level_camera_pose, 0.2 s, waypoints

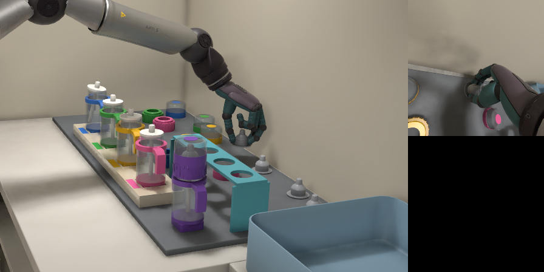R 106 447 1481, 0 100 0, 100 0 -2, 24, tips 15 28 125, 24 67 125, 6 66 125, -10 40 65, -21 39 60. Base. Camera 1315, 1 29 96, 100 -4 0
R526612620500600500600500498024t500500500i500500500m500500500r500500500l500500500 B500500500

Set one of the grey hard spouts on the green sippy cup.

R514601620500600500600500506008t501511497i499495499m500495498r500500497l501500497 B499501500
